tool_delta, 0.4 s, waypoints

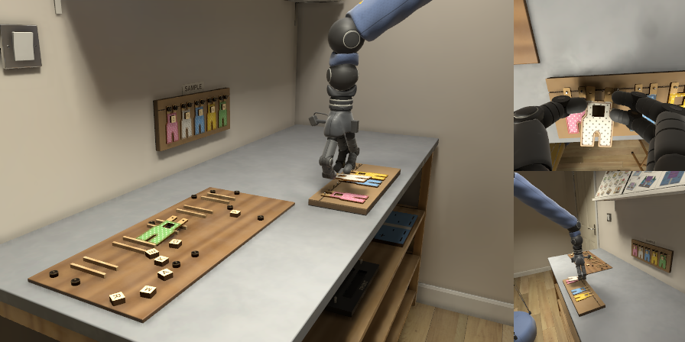R 217 360 1192, 0 100 0, 57 0 83, 36, tips 0 -30 159, 15 28 160, -15 28 160. Base. Camera 418, 0 28 96, 100 -1 0

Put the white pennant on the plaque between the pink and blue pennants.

R484521520500499487485t500505498i500498499m500497499 B500500500
